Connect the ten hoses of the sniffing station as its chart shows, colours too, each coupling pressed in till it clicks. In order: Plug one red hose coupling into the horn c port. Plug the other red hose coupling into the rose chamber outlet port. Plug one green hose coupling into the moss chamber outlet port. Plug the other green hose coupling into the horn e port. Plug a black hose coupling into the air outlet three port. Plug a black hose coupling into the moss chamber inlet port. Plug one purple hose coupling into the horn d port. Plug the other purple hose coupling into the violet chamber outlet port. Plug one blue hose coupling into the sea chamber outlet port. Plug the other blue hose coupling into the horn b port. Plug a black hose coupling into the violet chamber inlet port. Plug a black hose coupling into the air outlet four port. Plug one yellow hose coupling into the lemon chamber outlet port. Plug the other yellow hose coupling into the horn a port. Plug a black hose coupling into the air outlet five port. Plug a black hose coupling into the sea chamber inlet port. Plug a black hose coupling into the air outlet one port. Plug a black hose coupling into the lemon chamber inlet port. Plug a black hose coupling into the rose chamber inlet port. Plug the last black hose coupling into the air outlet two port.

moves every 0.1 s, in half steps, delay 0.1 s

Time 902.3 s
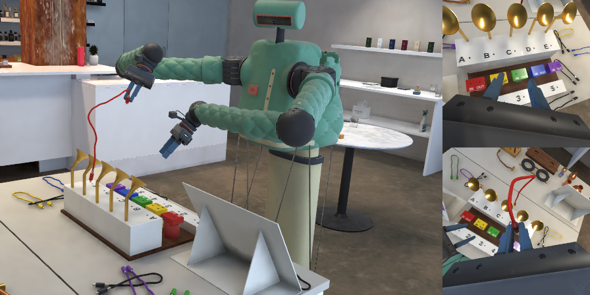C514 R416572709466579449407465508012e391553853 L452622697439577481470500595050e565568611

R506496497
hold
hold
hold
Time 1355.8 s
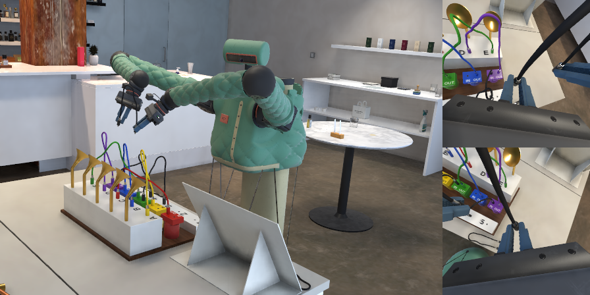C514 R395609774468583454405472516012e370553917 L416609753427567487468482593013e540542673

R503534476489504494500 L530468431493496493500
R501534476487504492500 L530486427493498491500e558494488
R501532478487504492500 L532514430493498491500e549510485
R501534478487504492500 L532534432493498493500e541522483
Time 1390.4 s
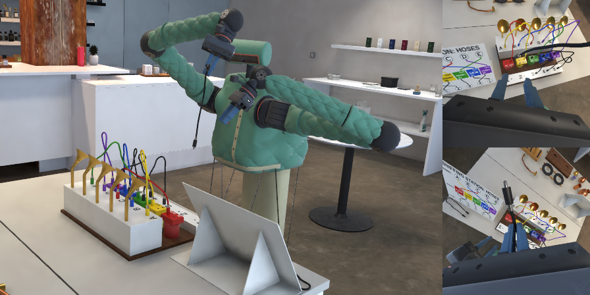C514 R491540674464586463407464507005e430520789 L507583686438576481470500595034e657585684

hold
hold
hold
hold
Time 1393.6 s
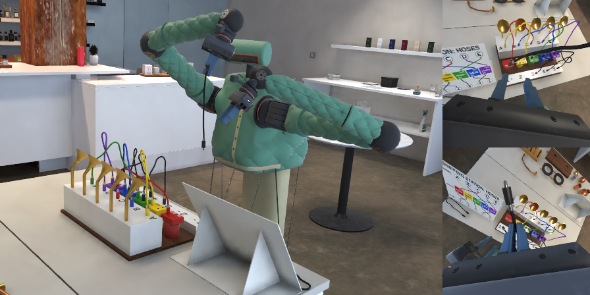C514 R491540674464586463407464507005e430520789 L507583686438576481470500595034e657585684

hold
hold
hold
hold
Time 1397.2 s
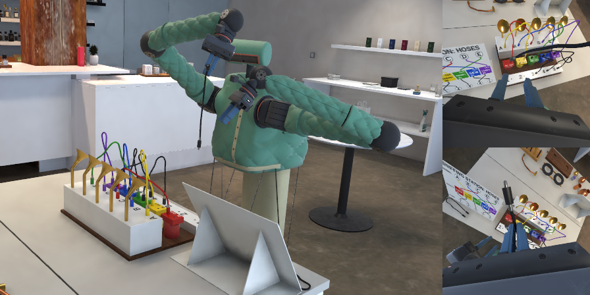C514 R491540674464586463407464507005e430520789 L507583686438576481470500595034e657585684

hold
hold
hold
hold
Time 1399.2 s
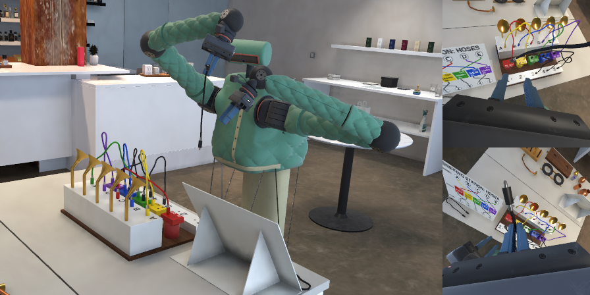C514 R491540674464586463407464507005e430520789 L507583686438576481470500595034e657585684

hold
hold
hold
hold
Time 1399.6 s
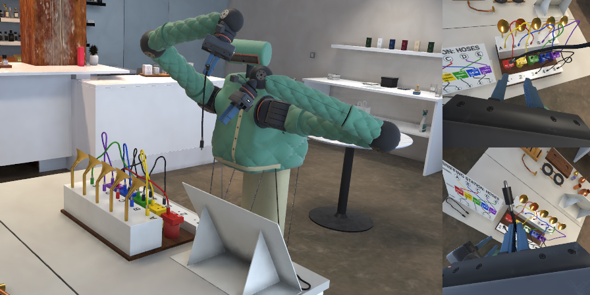C514 R491540674464586463407464507005e430520789 L507583686438576481470500595034e657585684

hold
hold
hold
hold
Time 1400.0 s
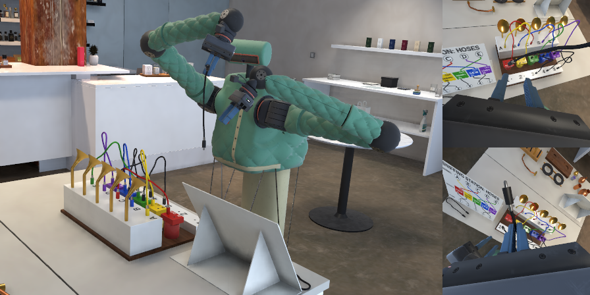C514 R491540674464586463407464507005e430520789 L507583686438576481470500595034e657585684

hold
hold
hold
hold
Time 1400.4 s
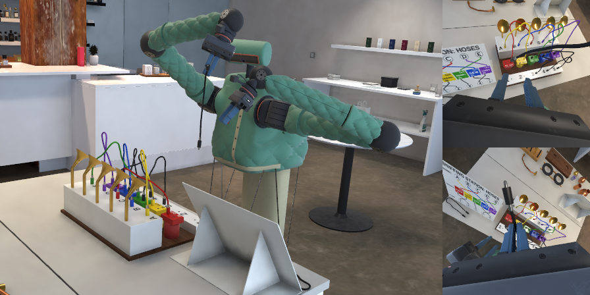C514 R491540674464586463407464507005e430520789 L507583686438576481470500595034e657585684

hold
hold
hold
hold
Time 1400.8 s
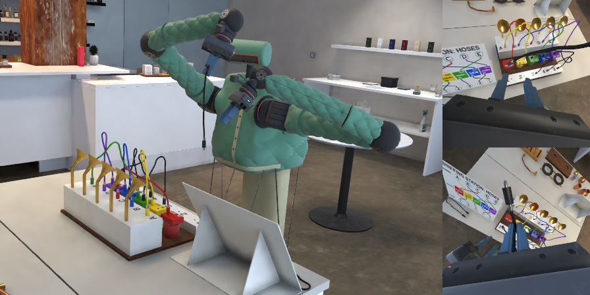C514 R491540674464586463407464507005e430520789 L507583686438576481470500595034e657585684

hold
hold
hold
hold
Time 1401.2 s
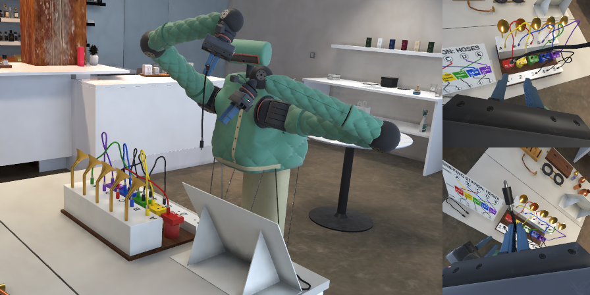C514 R491540674464586463407464507005e430520789 L507583686438576481470500595034e657585684

hold
hold
hold
hold
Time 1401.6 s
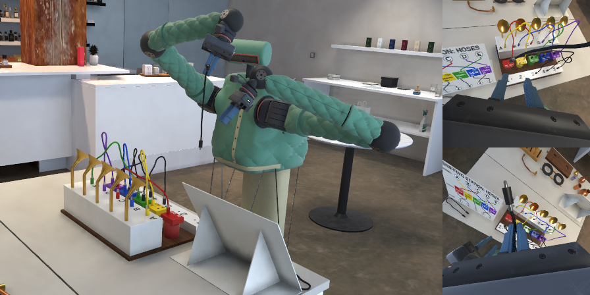C514 R491540674464586463407464507005e430520789 L507583686438576481470500595034e657585684

hold
hold
hold
hold
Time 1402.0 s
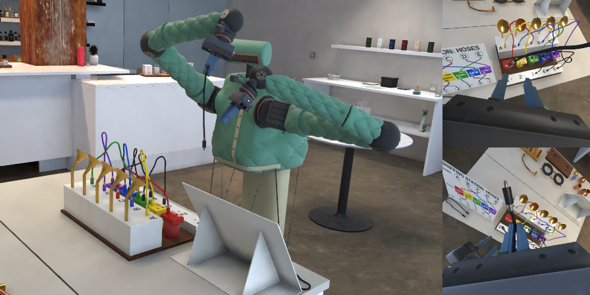C514 R491540674464586463407464507005e430520789 L507583686438576481470500595034e657585684

hold
hold
hold
hold
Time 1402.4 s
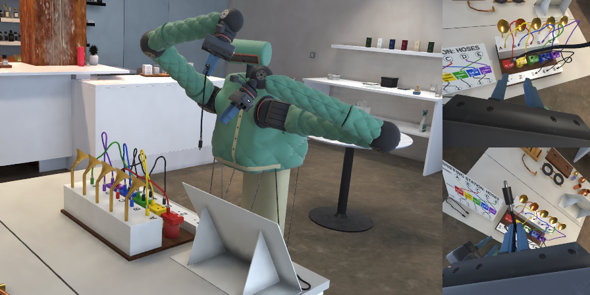C514 R491540674464586463407464507005e430520789 L507583686438576481470500595034e657585684

hold
hold
hold
hold
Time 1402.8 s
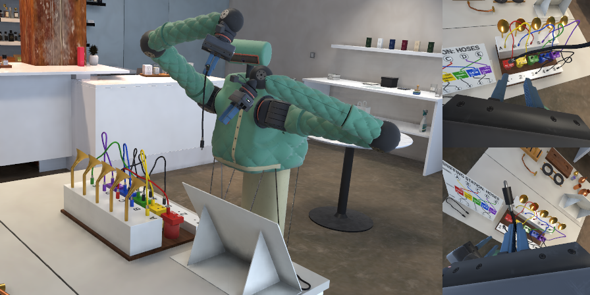C514 R491540674464586463407464507005e430520789 L507583686438576481470500595034e657585684

hold
hold
hold
hold
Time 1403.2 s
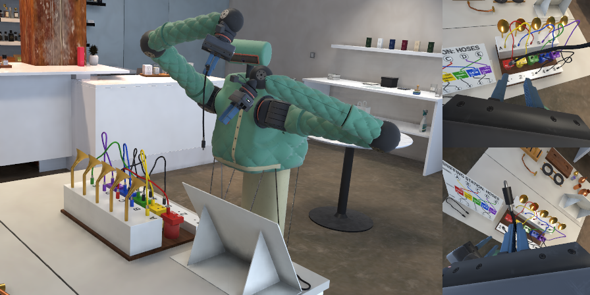C514 R491540674464586463407464507005e430520789 L507583686438576481470500595034e657585684

hold
hold
hold
hold
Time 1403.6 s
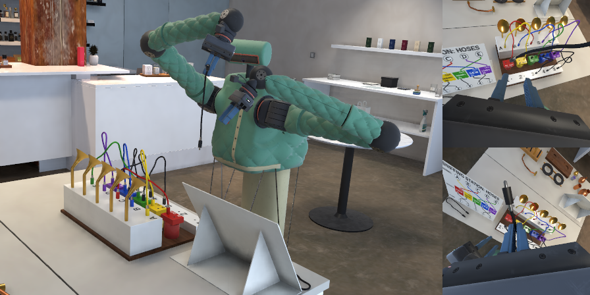C514 R491540674464586463407464507005e430520789 L507583686438576481470500595034e657585684

hold
hold
hold
hold
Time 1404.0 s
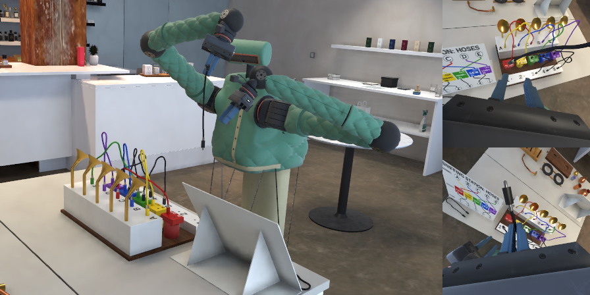C514 R491540674464586463407464507005e430520789 L507583686438576481470500595034e657585684

hold
hold
hold
hold
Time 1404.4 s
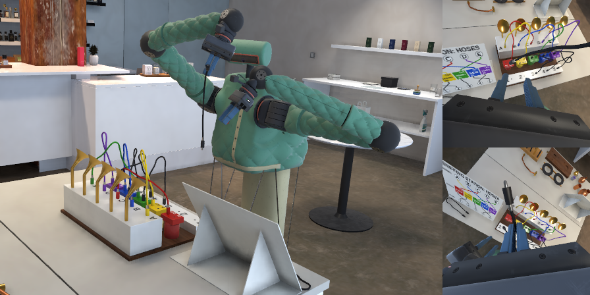C514 R491540674464586463407464507005e430520789 L507583686438576481470500595034e657585684

hold
hold
hold
hold
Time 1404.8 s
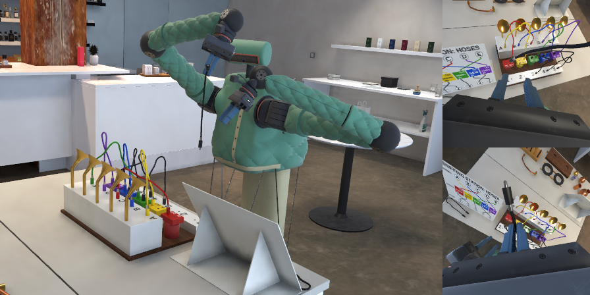C514 R491540674464586463407464507005e430520789 L507583686438576481470500595034e657585684

hold
hold
hold
hold
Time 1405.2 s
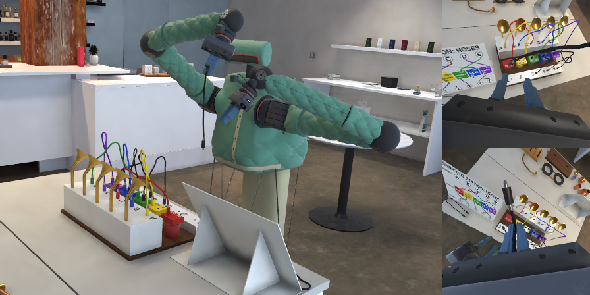C514 R491540674464586463407464507005e430520789 L507583686438576481470500595034e657585684

hold
hold
hold
hold
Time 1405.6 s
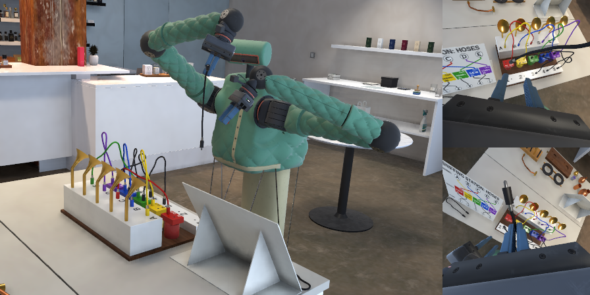C514 R491540674464586463407464507005e430520789 L507583686438576481470500595034e657585684

hold
hold
hold
hold
